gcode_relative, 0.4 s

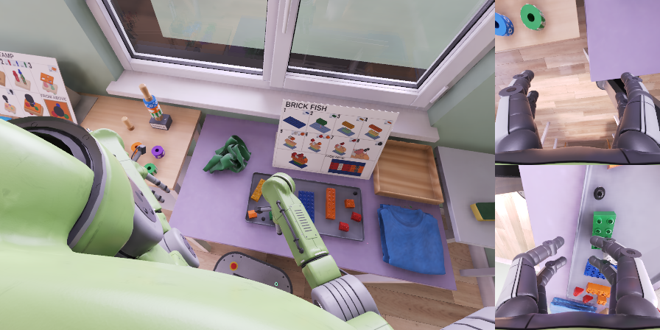R 327 -33 55, -7 -23 -97, 92 36 -15, 38, tips 18 -27 147, 18 27 147, -18 26 147, -18 -26 147. L 234 445 196, 0 0 -100, 0 -100 0, 126, tips 18 74 147, 18 -74 147, -18 -74 147, -18 74 147. Base. Camera 91 24 898, 43 16 -89, 35 -94 0

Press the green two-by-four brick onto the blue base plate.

T1 G91 G1 X26.1 Y24.8 Z2.9 A11.2 B-3.3 C0.1 S37.6
T2 G91 G1 X-0.3 Y-0.1 Z0.2
